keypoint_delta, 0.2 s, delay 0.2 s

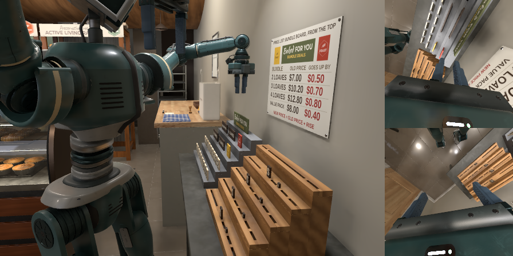R -52 -55 532, 0 100 0, 42 0 91, 110. L 217 78 1134, 0 100 -1, 94 1 34, 22. Base. Camera 1288, 0 22 98, 100 0 0

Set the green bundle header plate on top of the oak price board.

R500500500 L526547585504499490500500511
